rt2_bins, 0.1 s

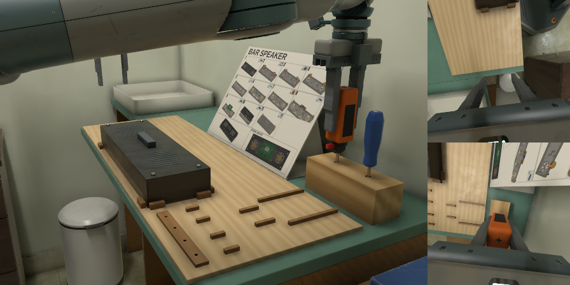R 747 -380 953, 0 1 -100, 99 -14 0, 42. L 574 411 952, 0 0 -100, -99 14 0, 70. Base. Camera 97 -878 1167, 54 78 -31, 82 -57 -1

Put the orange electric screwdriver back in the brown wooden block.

0 128 128 128 128 128 128 140 128 128 128 128 128 128 115 128 128 128
